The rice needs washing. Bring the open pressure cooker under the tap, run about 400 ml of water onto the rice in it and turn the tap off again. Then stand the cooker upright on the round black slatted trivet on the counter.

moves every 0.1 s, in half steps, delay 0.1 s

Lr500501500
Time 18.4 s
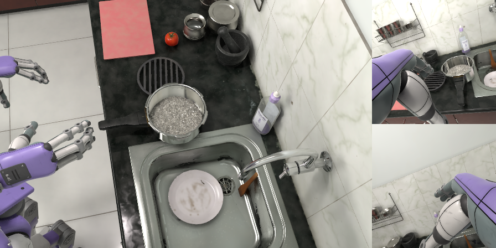C564 R445658324528546584594471484096t515488623i521606624m504606625r487607622e441682232 L403709374532595492418523448096t515512623i521394624m504394625r487393622e324693423

L506504503496498501500t500494501i500506501m500506500r500506500
L513510508491496505500t500489501i500511501m500512500r500512500
L522520515483492507500t500488501i500512501m500512500r500512500
L531526523474488510500t500487500i500512500m500512500r500512500
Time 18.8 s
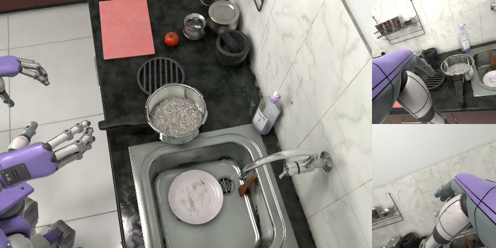C564 R445658324528546584594471484096t515488623i521606624m504606625r487607622e441682232 L405710375530595488418519445086t515504624i521403626m504402625r487402622e325693423

L538532528470484512500t500488500i500511500m500512500r500512500
L542534529468484511500t500488500i500511500m500512500r500512500
L542536529468484511500t500493500i500503500m500502500r500506500
L542536531466484513500t501479497i500510499m500505499r500504500
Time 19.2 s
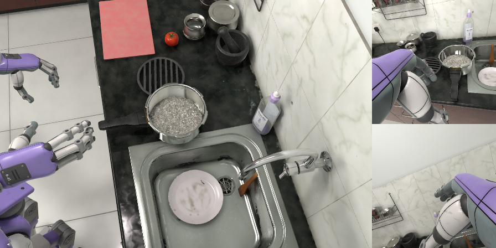C564 R445658324528546584594471484096t515488623i521606624m504606625r487607622e441682232 L412717380524592470424499435057t515489624i521417626m504417625r488417622e328700424

L540536530468484513500t500499500i500502500m500503500
L542538531468482511500t501488498i500510499m500508499r500501500
L542538529468482511500t499509501i500498500m500501500
L542538529466482513500
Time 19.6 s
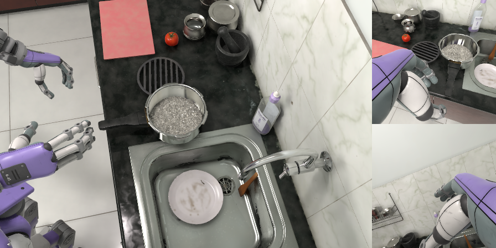C564 R445658324528546584594471484096t515488623i521606624m504606625r487607622e441682232 L422725386520584449435473429040t516478623i521425625m504422625r488419622e334709424

L540536528466484513500
L540536528468484511500t500503500i500498500
L540538528468484511500
L540538528468482511500
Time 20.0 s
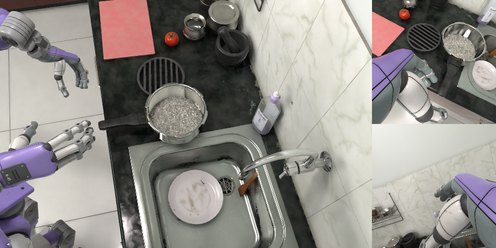C564 R445658324528546584594471484096t515488623i521606624m504606625r487607622e441682232 L430732391520571432446450432051t515487624i521420625m504420625r488419622e339715423

L540538528468482513500e528520492
L540538528468484513500
L540538528466484513500
L538538528468482511500
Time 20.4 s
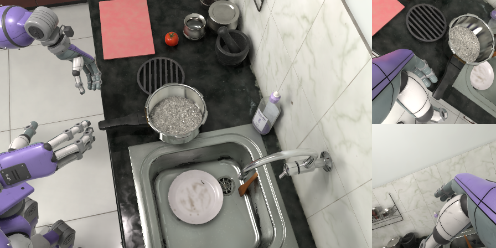C564 R445658324528546584594471484096t515488623i521606624m504606625r487607622e441682232 L439739396522555419459430441051t515487624i521420625m504420625r488419622e346720421

L538540528468482513500
L539542526468484513500
L538554516468484513500
L536572503468482511500
